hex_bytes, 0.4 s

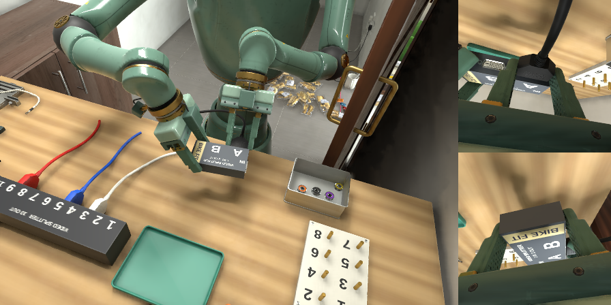R -33 495 445, 44 89 -8, 18 0 98, 66. L 54 490 479, -13 75 -65, 98 1 -19, 39. Camera 607, 4 74 67, 100 -6 0

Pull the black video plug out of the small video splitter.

8008008008008008007D18577E87B77C38197AAFED
